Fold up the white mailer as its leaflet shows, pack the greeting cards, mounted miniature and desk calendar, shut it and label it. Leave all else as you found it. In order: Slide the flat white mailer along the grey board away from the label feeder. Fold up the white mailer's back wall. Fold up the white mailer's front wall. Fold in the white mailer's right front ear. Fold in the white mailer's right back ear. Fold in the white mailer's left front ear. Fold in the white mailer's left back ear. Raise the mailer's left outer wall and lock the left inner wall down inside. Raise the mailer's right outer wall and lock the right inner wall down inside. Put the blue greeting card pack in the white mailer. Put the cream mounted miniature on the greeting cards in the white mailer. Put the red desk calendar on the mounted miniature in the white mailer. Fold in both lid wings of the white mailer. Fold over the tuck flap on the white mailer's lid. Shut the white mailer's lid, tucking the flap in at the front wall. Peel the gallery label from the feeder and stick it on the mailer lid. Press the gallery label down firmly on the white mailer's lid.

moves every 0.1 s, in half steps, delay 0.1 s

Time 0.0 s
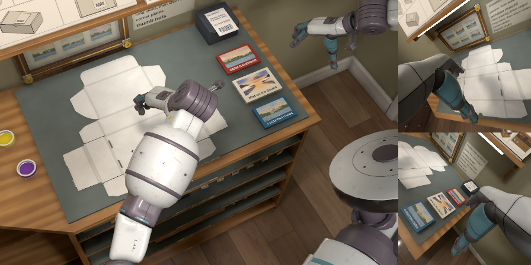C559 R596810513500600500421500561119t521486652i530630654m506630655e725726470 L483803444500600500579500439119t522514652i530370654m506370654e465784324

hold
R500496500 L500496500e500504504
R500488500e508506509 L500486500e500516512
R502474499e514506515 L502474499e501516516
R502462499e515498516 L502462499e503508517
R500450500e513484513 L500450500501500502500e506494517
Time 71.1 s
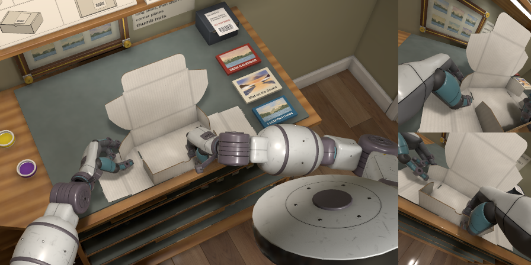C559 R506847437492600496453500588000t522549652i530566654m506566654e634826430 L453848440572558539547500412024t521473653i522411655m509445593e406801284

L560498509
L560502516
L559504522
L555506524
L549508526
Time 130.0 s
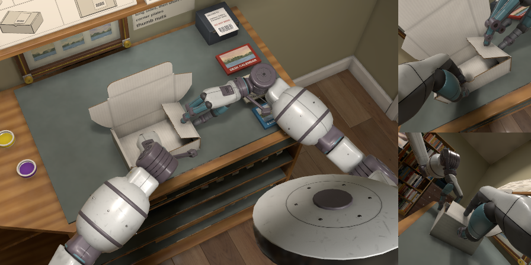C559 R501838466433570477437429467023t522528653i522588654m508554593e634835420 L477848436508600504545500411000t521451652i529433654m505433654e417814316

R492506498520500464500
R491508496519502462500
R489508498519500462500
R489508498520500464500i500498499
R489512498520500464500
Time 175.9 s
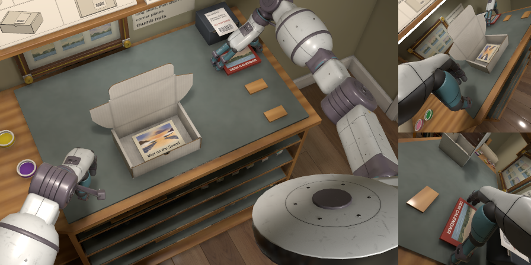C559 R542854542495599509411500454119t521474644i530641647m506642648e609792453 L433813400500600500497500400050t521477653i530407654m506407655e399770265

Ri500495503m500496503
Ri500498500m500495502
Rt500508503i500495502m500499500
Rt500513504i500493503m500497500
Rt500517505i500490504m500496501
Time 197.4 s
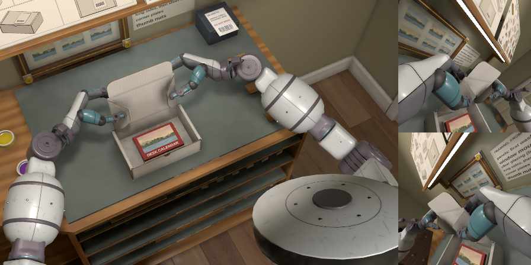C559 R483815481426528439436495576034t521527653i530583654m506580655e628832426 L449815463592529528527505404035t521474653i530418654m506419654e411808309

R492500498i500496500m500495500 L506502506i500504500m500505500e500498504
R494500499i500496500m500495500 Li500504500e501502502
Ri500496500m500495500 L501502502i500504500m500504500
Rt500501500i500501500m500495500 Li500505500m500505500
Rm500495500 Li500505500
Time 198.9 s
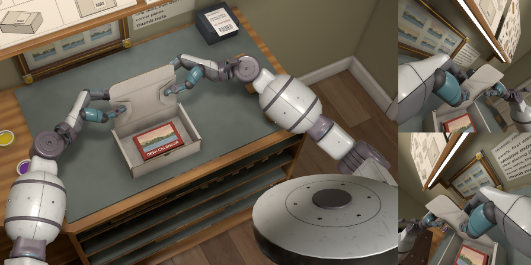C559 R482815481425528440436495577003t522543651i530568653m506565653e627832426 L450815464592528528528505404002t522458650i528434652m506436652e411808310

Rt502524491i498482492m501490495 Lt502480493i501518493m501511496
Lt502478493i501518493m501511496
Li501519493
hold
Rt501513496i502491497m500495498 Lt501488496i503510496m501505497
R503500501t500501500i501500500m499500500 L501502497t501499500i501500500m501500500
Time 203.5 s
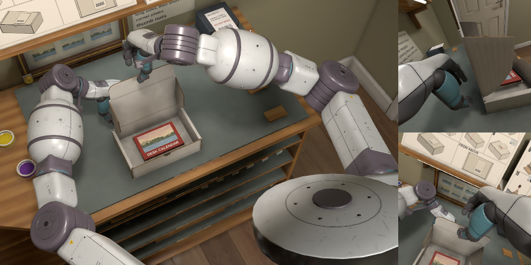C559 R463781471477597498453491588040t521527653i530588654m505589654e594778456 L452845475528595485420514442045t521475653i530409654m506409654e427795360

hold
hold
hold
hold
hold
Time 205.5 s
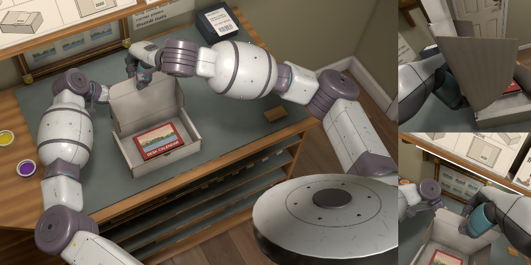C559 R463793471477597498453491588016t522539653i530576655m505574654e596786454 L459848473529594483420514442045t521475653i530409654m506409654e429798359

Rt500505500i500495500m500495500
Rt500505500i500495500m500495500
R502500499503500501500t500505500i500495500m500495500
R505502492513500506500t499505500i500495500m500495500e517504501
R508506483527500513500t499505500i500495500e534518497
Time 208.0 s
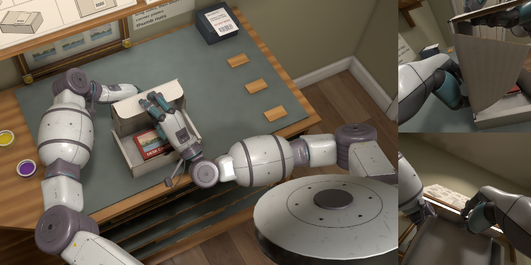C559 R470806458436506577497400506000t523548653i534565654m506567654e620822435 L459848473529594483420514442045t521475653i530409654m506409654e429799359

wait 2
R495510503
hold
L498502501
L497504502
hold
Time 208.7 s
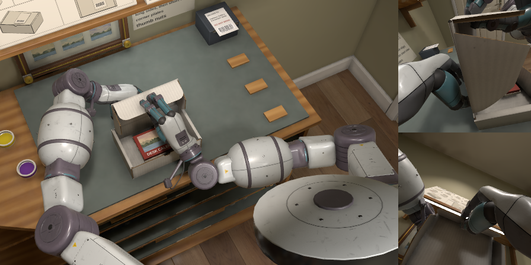C559 R470806458436506577497400505000t521548653i530565654m505567654e619822435 L459848472529594483420514442045t521475653i530409654m506409654e429798359

L498502501
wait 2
R497508502t502515495i499491496m501493497
R497506502t501500500i500499500m500499500
R497502502t500499500i500501500m500501500
R497500502
R497498502t500499499i500500499m500500499
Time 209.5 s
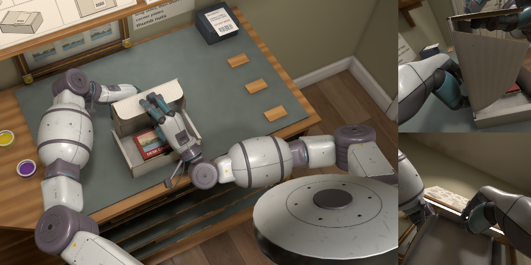C559 R470806458436506577497400506002t521547653i530568654m505569655e620822436 L459848472529594483420514442045t521475653i530409654m506409654e429799359

R498496501t500499500i500500499m500500499
R500494500t500495500i500503499m500504499
R501492497t500492501i500508500m500509500
R503488493499500498500t500489500i499513500m501513499
R505484490496500498500t500489500i499516500m501513500
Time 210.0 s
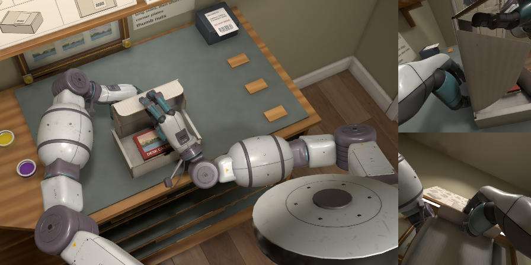C559 R470804457436507576496400506019t521539653i530578654m505578654e620822436 L458848473529594483420514442045t521475653i530409654m506409654e429799359

R509478485487500494500t500489500i499517499m500510500
R512474481476500489500i500511499e509490506
R510470479470500483500i500501500e507484512
R510468482467502481500i500496501e500480514
R505466490464502480500i500495501e492476517
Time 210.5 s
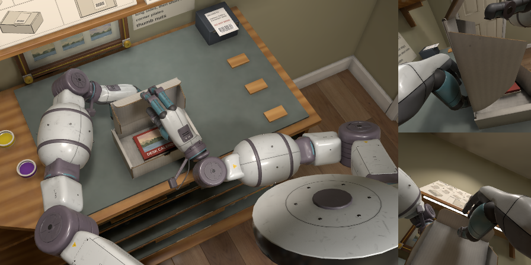C559 R472799453437525574488403523041t521528653i529592654m505588654e622820437 L459848472529594483420514442045t521475653i530409654m506409654e429799359

R501462497464500480500e484468524
R498462504464500480500e478462528
R495464508462500481500e472458530
R493462511462500481500e467452530
R491464515463500479500e463450531
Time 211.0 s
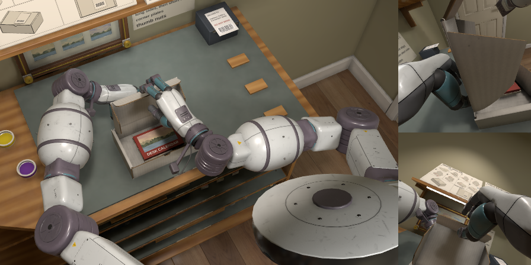C559 R472790453445560558472421555040t521528653i529588654m505588654e616809444 L458848473529594483420514442045t521475653i530409654m506409654e429799359

R489468524463500479500e462448529
R484472531463500479500e458448527
R480476536464500480500e458450524
R477482543464502480500e456454521
R474494549462502481500e457460515
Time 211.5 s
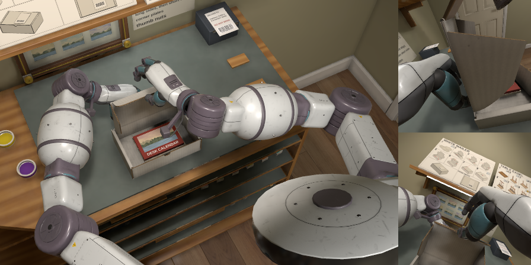C559 R469785460458584535460449576040t521528653i529588654m505588654e606797451 L458848472529594483420514442045t521475653i530409654m506409654e428799359

R474504549465500482500
R483508532478500488500
R494504513
hold
hold
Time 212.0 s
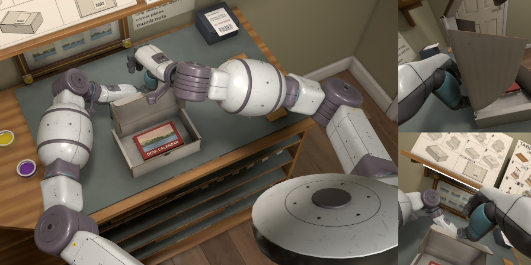C559 R465786467466592520456466583040t521528653i529588654m505588654e600792452 L458848473529594483420514442045t521475653i530409654m506409654e429799359

hold
hold
R497502499
hold
hold
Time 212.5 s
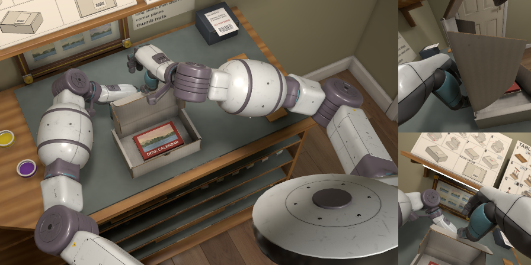C559 R465786466466592520456465583040t521528653i529588654m505588654e600792452 L458848473529594483420514442045t521475653i530409654m506409654e429799359

hold
R493516511487500494500
R488530519476500489500
R492536514476500489500
R501532497485500491500
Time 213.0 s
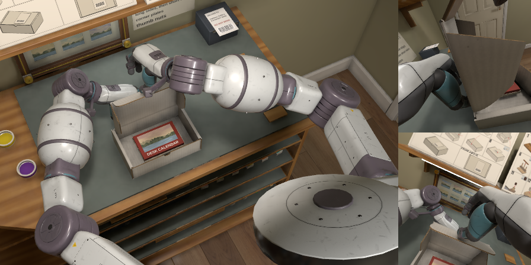C559 R464790468471595509454478586040t521528653i529588654m505588654e597793452 L458848473529594483420514442045t521475653i530409654m506409654e429799359

R512528481491500494500e506506498
R517524468493500497500
R521526463
R522528460496500498500t500499500
R520532461
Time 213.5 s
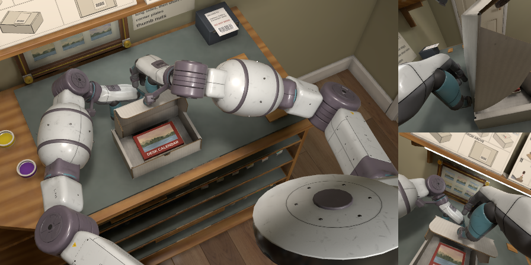C559 R468797460474597504454484587039t522529653i529588654m505588654e600796451 L459848472529594483420514442045t521475653i530409654m506409654e429799359

R519534462t499498500
R519536462499500498500t499497500
R520540464e519520493
R517542468t499497500e521520492
R515546471e521524489
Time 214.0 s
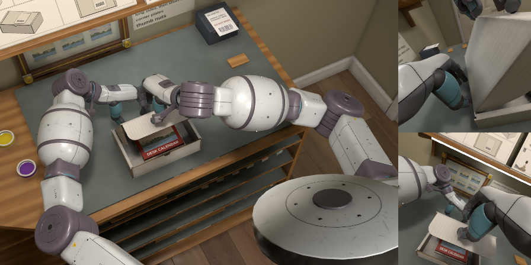C559 R473806451475597503454486588040t522527653i529588654m505588654e604802449 L459848472529594483420514442045t521475653i530409654m506409654e429799359

R514548474e520526487
R512550478e520528487
R510548482503500501500t499501501e522528486
R508548486505500504500e524528485
R506548491508500505500
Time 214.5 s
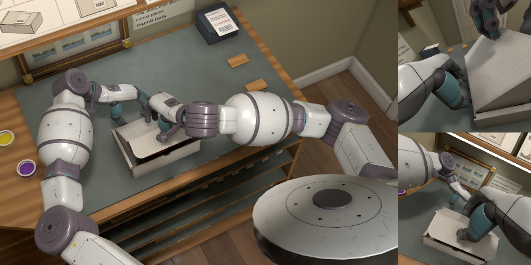C559 R476816446475597504454485587044t522524654i529588654m505588654e608807446 L458848472529594483420514442045t521475653i530409654m506409654e429799359

R502546496510500505500t499504500
R500542500511500507500t499505499
R498538504511500507500t499506499
R499534506513500506500t500508499 Lt502500500
R499530503514500508500t501509499
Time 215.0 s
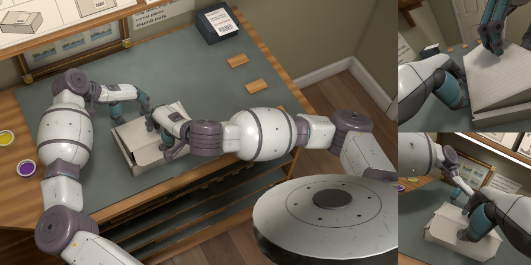C559 R477826444470595511455476586045t520522654i529588654m505588654e613814442 L458848473529594483420514442045t520475653i530409654m506409654e429799359

R500528500515500509500t501510498e521516489
R502524499515500509500t501511498 Lt503499501
R501514502t501512498 L502502499500500500500
R498508504507500503500t501512499 Lt504499501
Rt501512499
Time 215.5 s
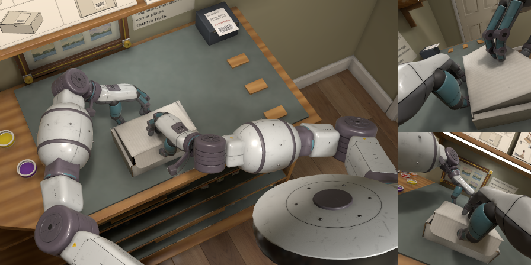C559 R477831443465592520456465583043t521524653i529588654m505588654e617817439 L458848473529594483420514442045t519475654i530409654m506409654e429799359

Rt501512499 Lt505500500
R496502509t502512499 L502500499
R495490510 L503494498
R494478513t502512498 L503484498t506500500i500501501
R492470514t502513498 L502478496t506499500
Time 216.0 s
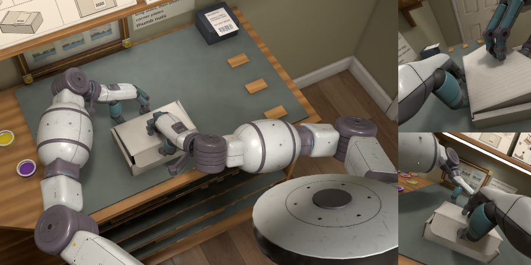C559 R477829444465592521456465582042t521526654i529588654m505588654e617817439 L458847473528594483420514442046t519475653i529409654m506409654e428798359

R492470514 L504474495t507499500
R490472518 Li501500500
R490478521e490484511 L505490497t508497500
R489490524t501514498 Lt509497500i502500499
R489498524 L505496497
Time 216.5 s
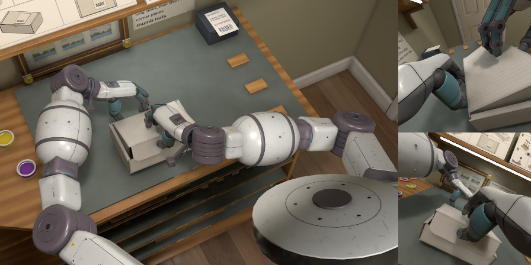C559 R476822446466592520455465582044t521524654i529588654m505588654e615813442 L458844473528594483420514442046t519476653i529410655m506409654e428797359

Rt501517497 Lt510496499i503500499
Rt502519497
R494504513t502521496 Lt511496500i503500500
R494504513t502522496 Lt511497500
Rt502524496 Lt512497500
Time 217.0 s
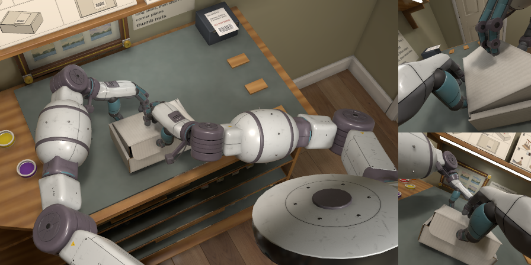C559 R475822447466592519455466583046t521522654i529588654m505588654e614813442 L458844473528594483420514442045t519475653i529409654m506409654e428797359

Rt502524496 Li503500500
R495504510t502525495 Lt513497500
R496504509t502526495
Rt502527495
R498506511 Lt513496500
Rt502526495 Li503501500
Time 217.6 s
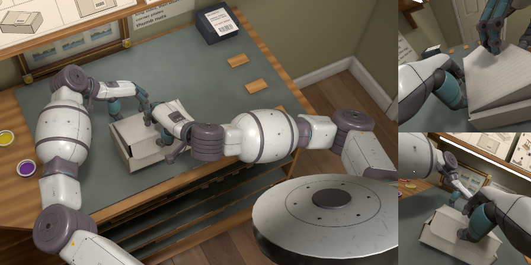C559 R475822446466592519455466583043t521525653i529588654m505588654e614813442 L457844473528594483420514442046t520475653i530409654m506409654e428797359

R496506512 Lt513496500
R495504510 Lt513496500
Lt514496500
R495506510 Li502501500
R496506512
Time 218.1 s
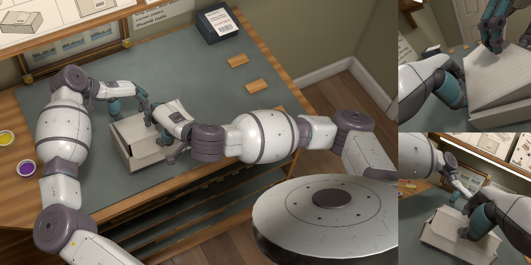C559 R476822446466592519455466583039t521529653i529588654m505588654e615813442 L457844473528594483420514442046t521475653i530409655m506409654e428797359

Rt503522496
hold
Rt503521496
R494508513t503520496 Li501501500
R495512510 L509494492
R497516507t503519496 L509494492501500497500
R498518504 L509496492t513495499
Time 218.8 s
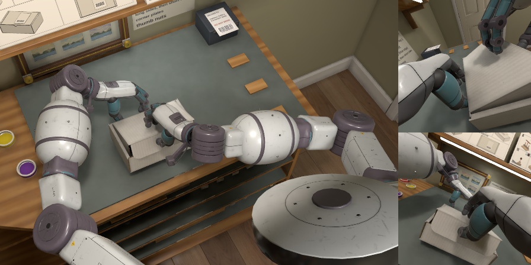C559 R476822445466592520455466583038t521530653i529588654m505588654e615814442 L457845473528594483420514442046t521476653i530409655m506409654e428798359

R496518505t504518496 L509496492
R495518503507502503500 L508496490501500497500t513494499
R497518502 L508496490500498496500
R497520502t503517497 L508498490500498496500
R498518504t503516497 L508498490
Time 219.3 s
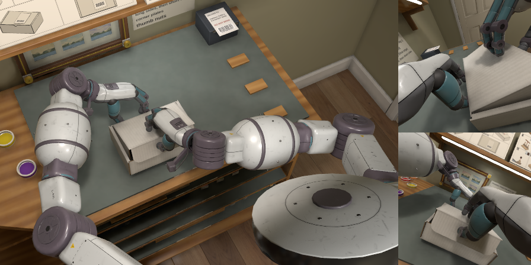C559 R476825443465591521456464582037t522530653i529588654m505588654e616816440 L458845472530594484420516442046t521476653i530410655m506409654e428799358

R498516504e504504495 L508496490500500496500
R498516504504502502500t503515497e505504497 L508496490t514494500
R496516505t502515497 L508498490
R497518502 L508500490498498497500t514493500
R497506507500500500500t502515497
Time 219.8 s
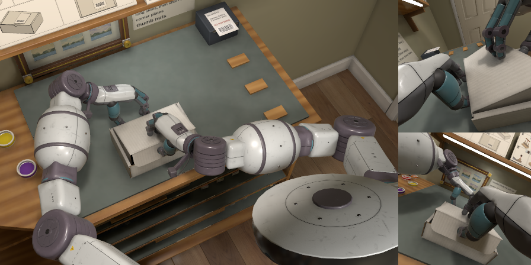C559 R477829441465591521456464582038t522530653i529588654m505588654e617817439 L458846471531594485420518443045t521475653i530410655m506409654e427800357

R498498508496500498500t502514497 L507496496t515494499
R498492511493500497500 Li501500500
R496490509493500497500t502513498 L506498498
R496484509493500497500m501499500 L504498500t512495499
R497478507493500497500t502512498 Lt511495499
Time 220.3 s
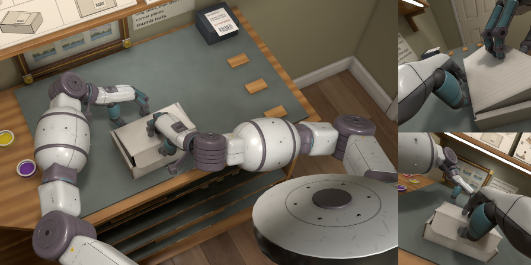C559 R478828441467593517454469583038t521530653i529588654m505589654e616816440 L458846471532594485420518442044t524474654i531410655m506409654e427800356

R495474508493500497500t502510498e487480513 Lt509496499i500499500
R497470507493502497500t502507499m500498500e484478515 Li499499500
R497466507492502495500t502505499 L502500499t507497499e495496496
R496464505491500496500t502503500 Lt505497499i499500500e495496496
R496464505491500496500t501501500 Lt504498499
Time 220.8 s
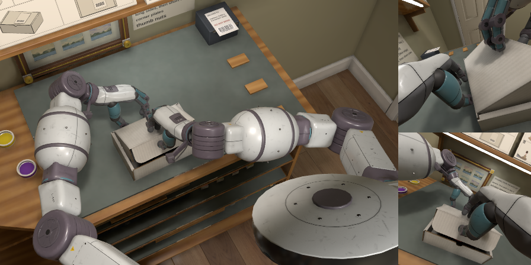C559 R478821442471595511454476585032t522536652i529588654m506588655e613812443 L458846471533593485420518442043t527473653i530409655m506409654e427800357

R496464505492500495500t501499500 Lt502499500
R498476504495500496500t501498500m500501500 Lt501500500
Rt501497500 Lt500501500
Rt500496500 Lt499500500
R500498500t500496501 Lt498501500
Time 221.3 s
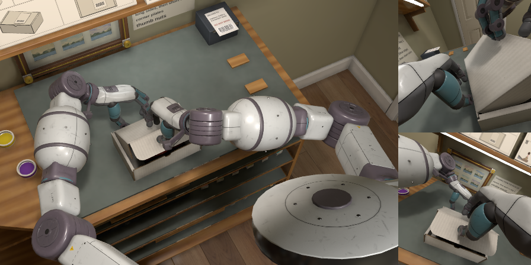C559 R477815442474596505453483586034t523533653i529588654m506588654e609808445 L458846471533593485421518442043t527473653i530409655m506409654e427799357

Rt499496501 Lt498501500
Rt499497501 Lt497501500
Rt499497500 L499498498t497501500
R500498500 L501498497
Lt498501500
